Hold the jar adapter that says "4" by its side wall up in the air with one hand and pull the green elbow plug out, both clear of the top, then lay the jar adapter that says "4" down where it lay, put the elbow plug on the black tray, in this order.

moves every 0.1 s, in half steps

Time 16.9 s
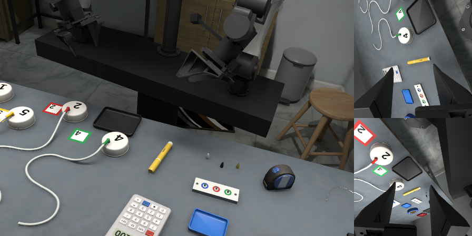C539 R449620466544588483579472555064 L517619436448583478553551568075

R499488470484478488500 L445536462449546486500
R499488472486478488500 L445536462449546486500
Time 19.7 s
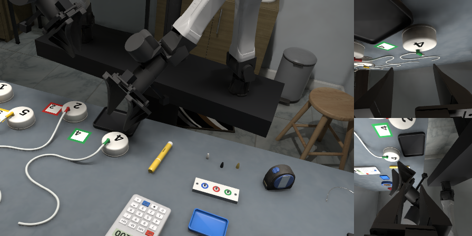C539 R446615452567571480542486590027 L477650421443566451566501424075

hold
hold
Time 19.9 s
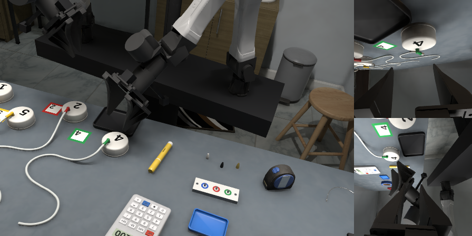C539 R446615452568571480542486590027 L477650421442565451565501424075

L504514497499502496500
L505512493503504495500
L503514481
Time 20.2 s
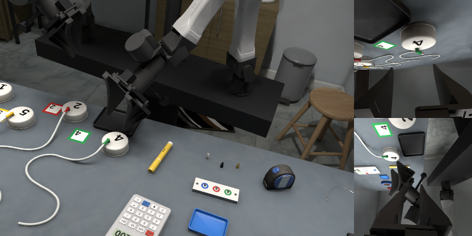C539 R446615452568571480541486590027 L477650420442565450565500424075

L501516471
L494518462
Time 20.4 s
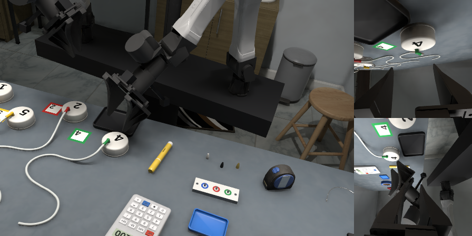C539 R446615452568571480541486590027 L477651420442566451565500424075

L485518456500502500500
L482528462
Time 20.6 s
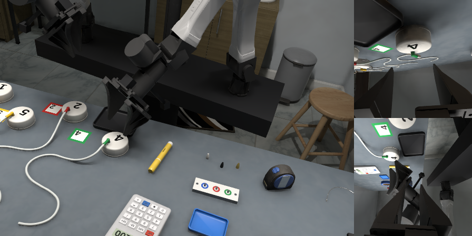C539 R446615452568571480541486590027 L478652417443566451565500424075

L488544478500504500500
L496558486500504500500
